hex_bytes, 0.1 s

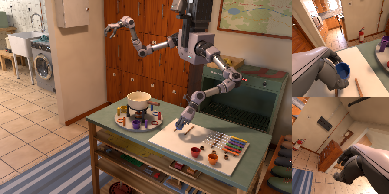R -317 431 2272, -42 89 -17, -77 -45 -45, 30, tips 15 25 125, 22 69 125, 5 70 125, -11 40 66, -27 38 59. L 253 845 1464, -31 94 13, 43 2 90, 49, tips 15 -14 125, 23 -79 125, 5 -79 125, -12 -42 56, -28 -40 51. Base. Camera 931, 1 41 91, 100 -3 0

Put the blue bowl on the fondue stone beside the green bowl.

800800800800800800B058008008008008008008008008008008008008008008008EC90785A80280C830A2E800800800800800800800800800800800800800800800800800800
